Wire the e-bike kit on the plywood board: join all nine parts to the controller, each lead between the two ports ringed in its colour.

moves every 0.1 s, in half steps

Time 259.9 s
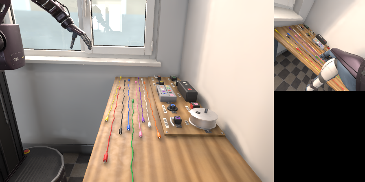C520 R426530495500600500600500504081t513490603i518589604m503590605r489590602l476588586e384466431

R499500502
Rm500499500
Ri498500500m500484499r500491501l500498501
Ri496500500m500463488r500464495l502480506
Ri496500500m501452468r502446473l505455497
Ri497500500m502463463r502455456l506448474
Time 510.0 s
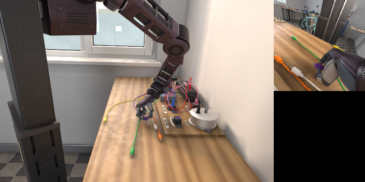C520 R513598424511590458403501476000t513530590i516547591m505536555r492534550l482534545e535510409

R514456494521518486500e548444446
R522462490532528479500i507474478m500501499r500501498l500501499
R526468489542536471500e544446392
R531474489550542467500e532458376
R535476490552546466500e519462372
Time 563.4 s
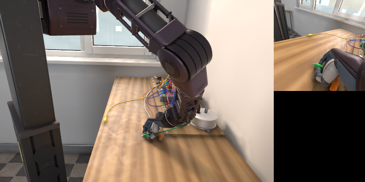C520 R513603398459590484463500593001t515529590i515548591m505537557r492534551l483533547e526513346

R499476502t502511494i503488493m500500497r500500498
R502460501r500500498l500500498
R511442499
R523428499m500501498r500501498l500501498
R540416498
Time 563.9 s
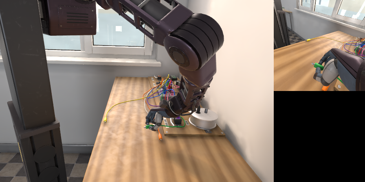C520 R516590398459590484463500593001t515528590i515548591m505537554r492534549l482534544e528506342

R556408496t501514493i503486492
R566400496t502517491i504484489r499501499l500501499
R567400494t502519489i504482487
R569400492t503522486i505480484
R568398492t504524484i506478482r500501499
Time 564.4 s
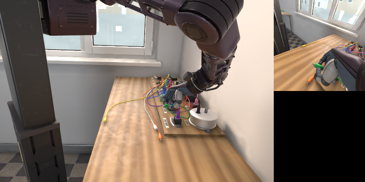C520 R532567396459590484463500593001t514529590i516547591m505538553r491535547l482535543e531492337

R558400495t505526481i506477479
R542404499
R507418504
R470430509
R431452518
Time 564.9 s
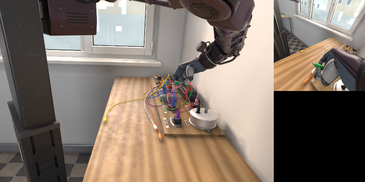C520 R535546396459590483463500593001t514529589i516547591m505538553r492536547l482535543e531482333

R402472524t504522485i505479483m500500499
R391490527t504521486i505480484r500501500
R395504526t504523484i505478482
R414510521t505525481i506477479
R438510516
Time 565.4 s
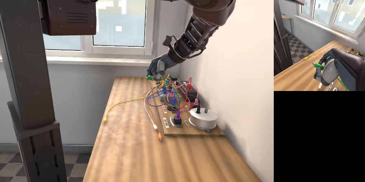C520 R512545402459590483463501593001t514529589i516547591m505538552r492537547l482535543e529479330

R461506511
R481504507t504522485i505479483
R492502504t503518489i504482487m500501499r500501499l500501499
Rt502514492i503486491
Rt502511494i503488493r500500499
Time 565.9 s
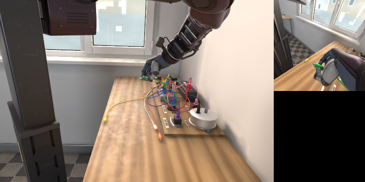C520 R509546403459590484463500593002t514528590i516547591m505538551r492537546l482536542e529479330

Rt502512494
hold
R499500504m500499501r500500501l500499501
R509504511501502496500
R521508521502504492500
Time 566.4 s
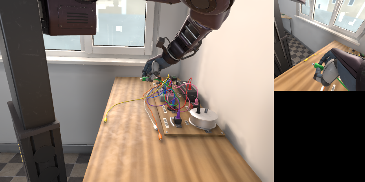C520 R510547404460590484464500593002t514528590i515547591m505538552r492537547l481535543e529480331

R541516538504506489500
R557522553505508485500e520532529
R570528564504510480500
R575530568504512480500t502516491i503486490
R575532568506512481500t503519489i504484488
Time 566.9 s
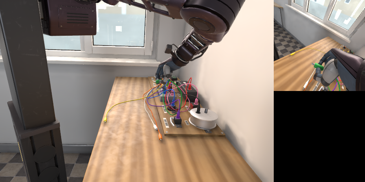C520 R526553417471595490471501596002t514528589i516547591m505538552r492537547l481535543e533488338

R575532568507512479500t503521487i504482486
R574530565507512479500t504523485i505480484
R573532563507512479500t504525483i505478481
R567534554504508480500t505526482i506477480
R560536544504506480500
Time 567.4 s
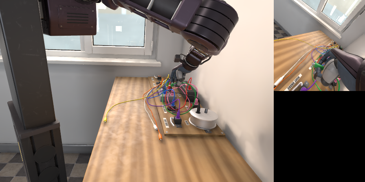C520 R544561432486599496479501598001t514529589i516547591m505538552r492537547l481535543e537498350

R552538533503504482500
R549540526505502485500
R544542520502500486500e504520533
R540538519502500486500
R531528516502500488500
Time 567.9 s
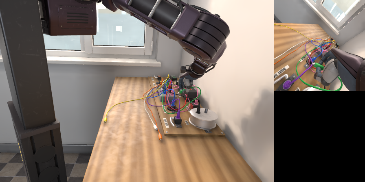C520 R555570437496600499480500598001t515529589i516547591m505538552r492537547l481535543e538504358

R518518510
R509508505501500496500t503522485i505479483
R503504503t502518489i504482487m500501499r499500499l500501499
Rt502514492i503486491r499500498
Rt502512494i502488493r500500499
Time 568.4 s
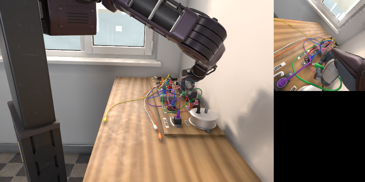C520 R558573439499600500480500598002t514529590i516547591m505538551r491537546l481536542e538505361

hold
hold
Rm500499501r500500501l501499501
hold
R498498499
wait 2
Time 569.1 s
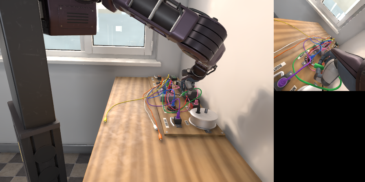C520 R558573438500600500480500598002t514528590i517547591m505538552r492537547l482535543e538505360

hold
R502504501
R508512500
R510524501
R508532500
R501536503
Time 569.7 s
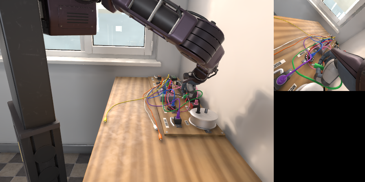C520 R560577438499600500480500598002t514528590i517547591m505538552r492537547l482535543e538507363

R496536501
R485534502t502514493i501487492
R479532502
R472530502
R468526501
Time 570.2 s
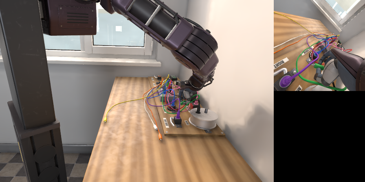C520 R557585439499600500480500598002t513528590i517547591m505538552r492537547l482535543e536512364

R466522500
R465520499
R470516501
R477510499
R487504500
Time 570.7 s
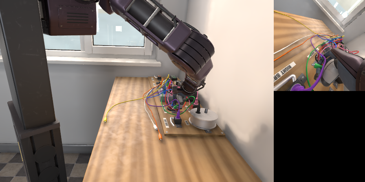C520 R550590439499600500480500598002t513528590i517547591m505538552r492537547l482535543e534514363

R494502500
hold
hold
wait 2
R489500501
R477502499499500502500
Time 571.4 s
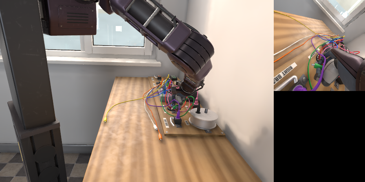C520 R549590438500600500480500598002t513528590i517547591m505538552r492537547l482535543e534514363

R461504498498500506500
R450506499498500508500
R441508500497500510500e498500493
R439508500499500510500
R439508500499500510500
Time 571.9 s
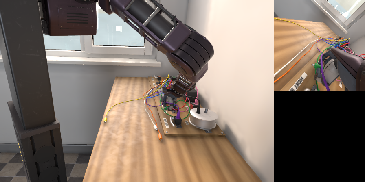C520 R537592438493600498480500598002t513528590i517547591m505538552r492537547l482535543e533514361

R442510499498500512500
R444512497498500514500
R447514496497500516500
R447516496497500518500
R449518497497500518500
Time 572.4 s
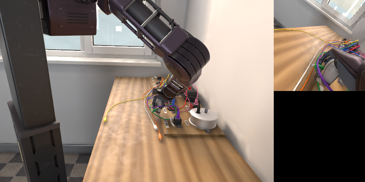C520 R524595437481598496480500598002t513528590i517547591m505538552r492537547l482535543e531517361

R451520495495500517500
R455518496495500515500
R459520496498500514500
R470520497498500512500
R478520497499500510500
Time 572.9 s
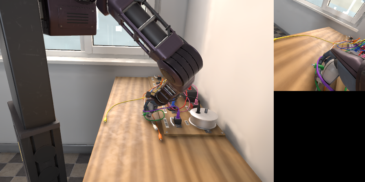C520 R514599436469595494480500598002t513528590i517547591m505538552r492537547l482535543e528521362

R484518499498500508500
R490514499t504516492i502486491
R494510500499500502500i502486492
R496506501i502486491
R496504501t504518490i503483489
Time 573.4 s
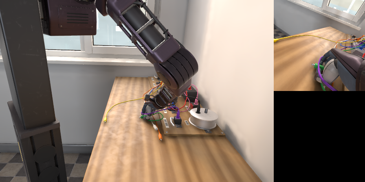C520 R511603435465593493480500598002t513528590i516547591m505538552r492537547l482535543e526524363

Rt504521487i504481486
R498502499t504517491i503484490
Rt503514493i502487492
Rt504517491i503484490
Rt504520488i503482487
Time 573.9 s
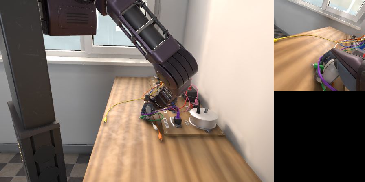C520 R511603435465593493480500598001t513528590i516547591m505538552r492537547l482535543e526524363

Rt504518490i503484489m500500501r500499501
Rt503509495i501493495m500499505r500498503l501499503
Rt502499500i499505499m500499507r500498506l501498506
Rt502495501i499509500m500500507r500498507l500499505
Rt501494502i499509501m500500505l500499503
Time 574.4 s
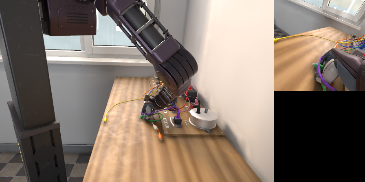C520 R511603435465593493480500598004t514527590i515551591m505536559r492534552l482533547e526524363

Rt501494501i499507501m500500504l500500502
Ri499505501r500500501
Rt500497500m500500503r500500501
Rt500500499i500501500m500500502l500500501
Rt500508497i501493497m500500499r500500499l501500500
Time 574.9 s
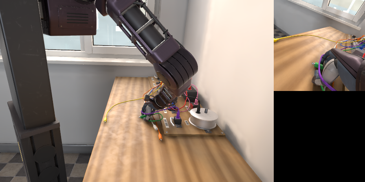C520 R511603435465593493480500598014t515521591i514559592m505536562r492534555l482533549e526524363

R497498501t501516494i503486493m500500497r500500497l500500498
R499490502501502496500t502521490i504480489
R506478502501502490500t502515494i503487494m500500497l500500498
R512464502503500482500t501508497i501492498m500500497r500500498l501501498
R524454503504500474500t500503499i498496500r500500498
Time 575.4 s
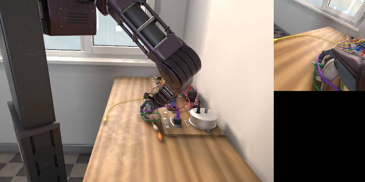C520 R512600435469595493481500598000t515531588i520550589m505536558r492534553l482533547e528521361

R534450504506500468500t501499500i495501501m500500497r500500498l501501498
R542446505506500466500t501498501i498501501r500500498l500500498
R544442505508500469500t500499501m500501498r500501498
R541436504506500473500m500500501r500501500l500500501
R533432502505500478500m500500503r500501502
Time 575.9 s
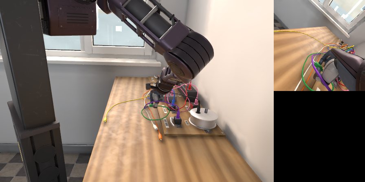C520 R523586436496600499481500598003t515528590i515552591m505537555r492534549l482534545e531514355

R523438501503500484500t499495501i499504501m500500505r500500503l500499503
R514452502502500488500m500500505l500500501
R510468503m500500505l500500501
R504484501r499500502l500500501
Rt500499500
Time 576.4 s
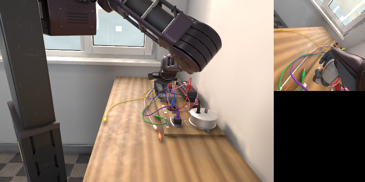C520 R528575436505600501481500598010t514524591i514556592m505536562r492534553l482534547e532509351

Rr500500502l500500501
Rr500500502l500500501
Rl500500501
Rl500500501
hold
R498498493500510500500
R497496482501522504500
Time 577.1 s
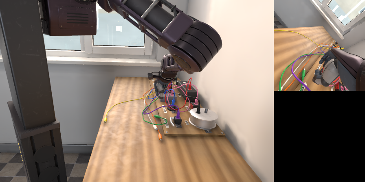C520 R528575436504600501484500599010t514523591i514556592m505536562r492534555l482534549e532509351

R497494463500540506500
R497492451501556511500
R496492444502564513500
R497492442502568513500
R496498444505568512500
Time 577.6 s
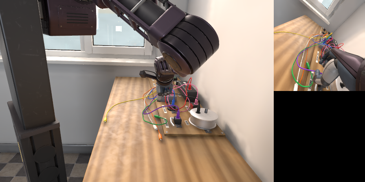C520 R527573423495600502532499595010t514523591i514556592m505536562r491534555l482534549e525507339

R497504449508568509500
R498514453511566504500
R497524457513566500500e436522463
R497534461513564498500
R499540468513556498500
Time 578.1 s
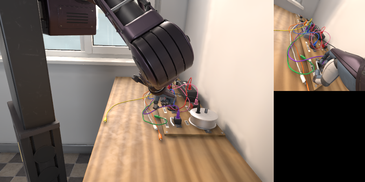C520 R527578413497599515576493564010t514523591i514556592m505536562r491534555l482534549e511510329

R500554479509540499500
R500562492505524497500
R501562509
R502556520
R504540535
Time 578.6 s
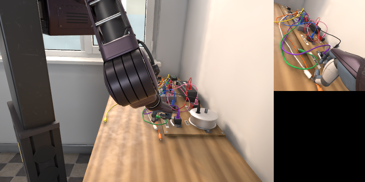C520 R528592413501598519585490552010t514523591i514556592m505536562r491534555l482534549e498522331

R505524545
R504514554
R504510554
R503508549e511524537
R505506545
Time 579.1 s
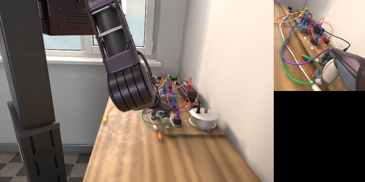C520 R529595424501598518585490552010t514523591i514556592m505536562r491534555l482534549e498530341

R506506542
R505506539
R501504530
R500502519
R501502511
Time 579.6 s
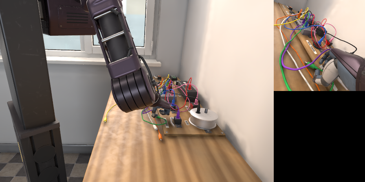C520 R530597431501598518585490552010t514523591i514556592m505536562r492534555l482534549e499534347

R500502506
R499500504
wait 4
R499500502
hold
hold
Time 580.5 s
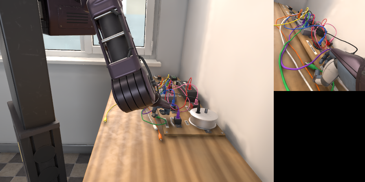C520 R530597432501598518585490552010t514523591i514556592m505536562r492534555l482534549e500534348

R497506510501500503500
R493512515505500504500
R490518518507500504500
R489520515507500504500
R488520511
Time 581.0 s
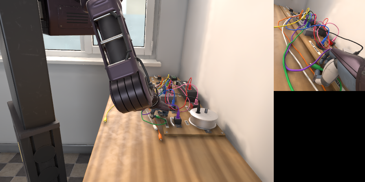C520 R528600435498597523585490552010t514523591i514556592m505536562r491534555l482534549e498536350

R490516505
R492510500i500501500
R494510498
R494512498
hold
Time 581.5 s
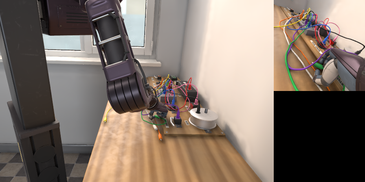C520 R527601435498597524585489552011t514523591i515557590m505536563r492534555l482534549e496537351

R494510498
Ri499499503
R496510499
hold
Ri499498503
R496510499
R494508498
R490508497497500501500
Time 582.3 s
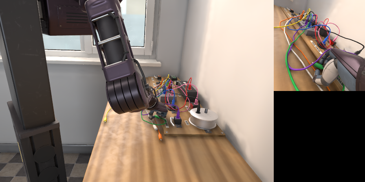C520 R527601435498597524585489552011t514523591i514556591m505536563r492534555l482534549e496537350

R490510497
R491510495
hold
R497506497
R496506499
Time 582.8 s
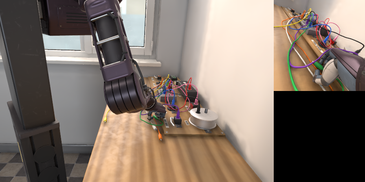C520 R525602434498597524585489552010t514523591i514555593m505536563r491534555l482534549e495537350

hold
R498506499
Ri500500499
hold
hold
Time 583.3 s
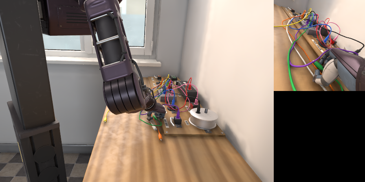C520 R525602434498597524585489552010t514523591i514556592m505536563r492534555l482534549e494537350

hold
hold
hold
R499504502505510506500t501505500i501495500l501499501
R499506502510518509500
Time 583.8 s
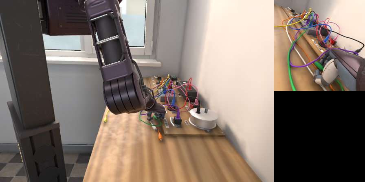C520 R525602434498597525586489550009t514524591i515555592m505536563r492534555l482533549e494537350

R499506504512520510500t500504500
R497508501508516509500t500502500i500495500
R496508501505510506500i500495500
Rt500497500i500494500
Rt500496500
